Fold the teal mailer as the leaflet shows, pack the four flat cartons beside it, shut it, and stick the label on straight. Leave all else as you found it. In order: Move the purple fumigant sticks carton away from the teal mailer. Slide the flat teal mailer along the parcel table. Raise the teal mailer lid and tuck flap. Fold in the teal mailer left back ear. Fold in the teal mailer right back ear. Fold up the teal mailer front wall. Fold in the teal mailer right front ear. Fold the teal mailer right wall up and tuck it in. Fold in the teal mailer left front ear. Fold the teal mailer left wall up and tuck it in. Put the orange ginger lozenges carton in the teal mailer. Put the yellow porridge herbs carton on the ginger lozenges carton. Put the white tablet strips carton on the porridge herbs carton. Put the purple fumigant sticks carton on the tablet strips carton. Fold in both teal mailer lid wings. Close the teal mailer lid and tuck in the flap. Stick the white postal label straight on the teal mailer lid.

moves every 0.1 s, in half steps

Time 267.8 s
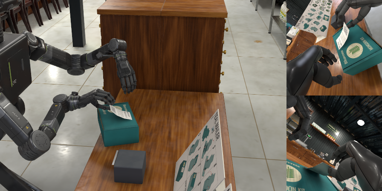C526 R463700631588547490547412496023t514528624i521565626m504566625r488566621l473568609e394707559 L478699673510599495471508595040t515481624i521426625m504426626r488425622l473423609e409689730

R484534495
R485534493
R486532495
R492522497
hold
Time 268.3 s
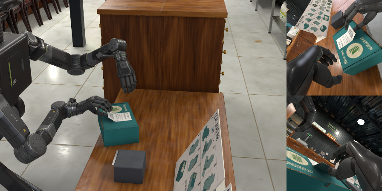C526 R460708630588547490547412496022t515528625i521565626m504566625r488566621l473568609e391710558 L478699673510599495471508595040t515481624i521426625m504426626r488425622l473423609e409689730

R498500499t500500499
hold
hold
hold
hold
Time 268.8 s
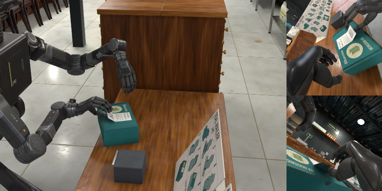C526 R460708630588547490547412496022t515528624i521565626m504566625r488566621l473568609e391710558 L478699673510599495471508595040t515481624i521426625m504426626r488425622l473423609e409689730

R497496498t499501500
Re507496498
hold
hold
hold
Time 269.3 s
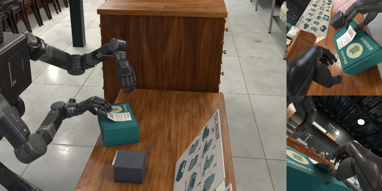C526 R460708630588547490547412496021t515529624i521565626m504566625r488566621l473568609e391710557 L478699673510599495471508595040t515481624i521426625m504426626r488425622l473423609e409689730

R497498498500498500500 L501502463502500501500
Rt500499501 L505508425504500505500
R498498496500496500500 L505512395504500508500
R498498496 L507512394504498508500
R498498496500496500500 L508512395505498506500
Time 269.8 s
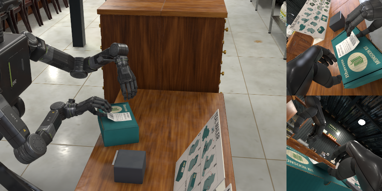C526 R460708630588547491547412497022t516528625i521565626m504566625r488566621l473568609e391709556 L479702657506600497470505595040t515481624i521426625m504426626r488425622l473423609e416690721

L507512397505498506500
L507512397504498505500
R497498498501498498500 L506510401502498507500
Rt499500499 L504506432
hold
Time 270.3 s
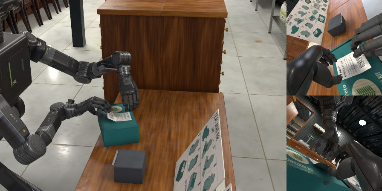C526 R460708630588547493547412498022t515528625i521565626m504566625r488566621l473568609e391709555 L481705637501600500469500595040t515481624i521426625m504426626r488425622l473423609e424690704

L498498496
R497498500
hold
hold
L498524499
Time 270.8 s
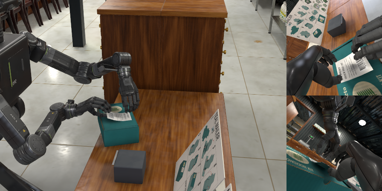C526 R460708630588547493546411498022t515528624i521565626m504566625r488566621l473568609e391709555 L481705635501600500469500595040t515481624i521426625m504426626r488425622l473423609e424690704

L497546498
L496552499502500501500
L497534498
L498518499
Rt500500501 Lm500499500
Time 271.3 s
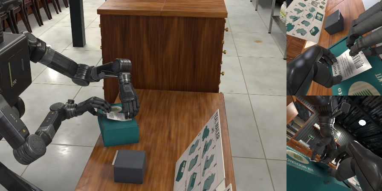C526 R460708630588547493546411498022t515528624i521565626m504566625r488566621l473568609e391709555 L481713634501600500469500595039t515481624i521426625m504427625r488425622l473423609e422693704

L494500501
L490492500
L476486494m500498500
L465484490m500499500
L456490488
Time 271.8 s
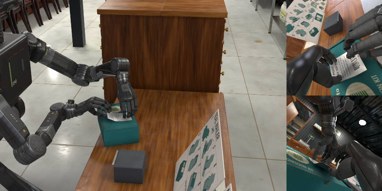C526 R460708630588547493547412498022t515528625i521565626m504566625r488566621l473568609e391709555 L477711634500600500469500595040t515480624i521426625m504425625r488425622l473423609e421694705

L459500491
Rt500501499 L472512494m500501500
L488520496
L497522498
L500522500
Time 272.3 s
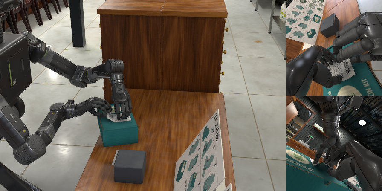C526 R460708630588547493547412498023t515528625i521565626m504566625r488566621l473568609e391709555 L472713633500600500469500595040t515481624i521426625m504426625r488425622l473423609e418696707

hold
Lm500499501
Li500499501
Rt499503499
hold
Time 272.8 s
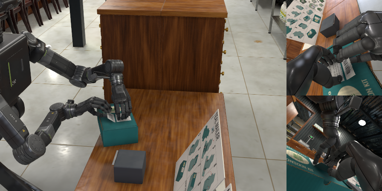C526 R460708630588546493546411498023t515527624i521565626m504566625r488566621l473568609e391709555 L472713632501600500469501595040t515482624i521427625m504427625r488425622l473423609e418696706

L499522502i499498500m499498501
hold
R498498499 Lt499498500i499497500m499497501
R497500498t500503500 Lt500498501
R494500498499502502500 Lt500498501i500497501
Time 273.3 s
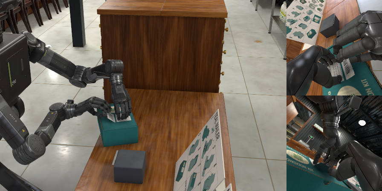C526 R459708630588546493546411498022t515528624i521565626m504566625r488566621l473568609e391709555 L472713632501600500469500595040t515481624i520426625m504426625r488425622l473423609e418696707

R492500497 Lm500497502
R492500497
R491500495
R492500497t499502499 Li501498500
Rt500499500
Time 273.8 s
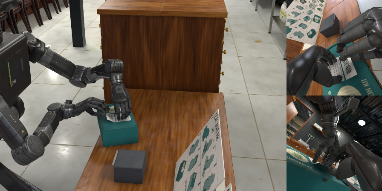C526 R457708629588547492547412498020t515530624i521565626m504566625r488566621l473568609e390710555 L472713633501600500469500595040t515481625i521425626m504426625r488425622l473423609e418696706

Rt500498500
Lm500497501
Lt500499500
R501500498
Lm501496501
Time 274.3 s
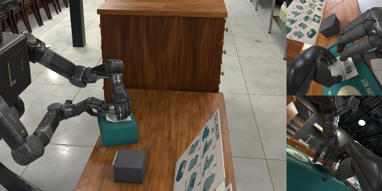C526 R457708629588547492547412498022t515529624i521565626m504566625r488566621l473568609e390710555 L472713633501600500469500595040t515481625i522424626m504426625r488425622l473423609e418696706

R497498498
R486496495 Li499500500
R476494492502500501500 Li499501500
R472494491 Lt499499500
R478496493 Lt499499499
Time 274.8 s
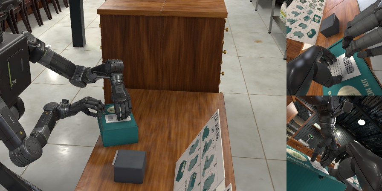C526 R453707628588547492547412497022t515529624i521565626m504566625r488566621l473568609e388711554 L472713633501600500469500595040t515481625i521425625m504426625r488425622l473423609e418696706

Lm500497502
Li499501500
hold
Li500501500m500496502
Lt500498500
Li500501500
Lm499495502
R506502499 Lt500497501
